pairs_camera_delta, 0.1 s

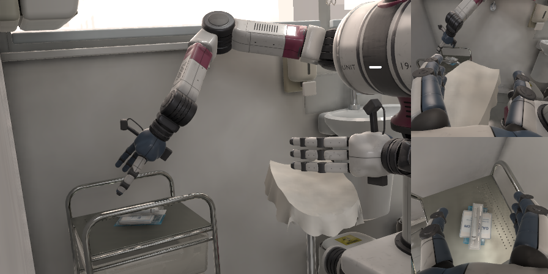R -212 105 1110, -62 76 20, -9 -31 95, 124, tips 0 -71 145, 23 70 147, 0 70 147, -23 69 146. L 239 24 837, -49 -5 87, 87 -10 49, 126, tips 0 76 145, 23 -74 147, 0 -74 147, -23 -74 147. Camera 1092, -8 -98 -18

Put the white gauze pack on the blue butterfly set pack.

R: position x=-6 y=-5 z=-1 grip=-1 thumb thumb_x=+0 thumb_y=+0 thumb_z=+0 index index_x=+0 index_y=-1 index_z=+0 middle middle_x=+0 middle_y=-1 middle_z=+0 ring ring_x=+0 ring_y=+0 ring_z=+0 | L: position x=+0 y=+0 z=+0
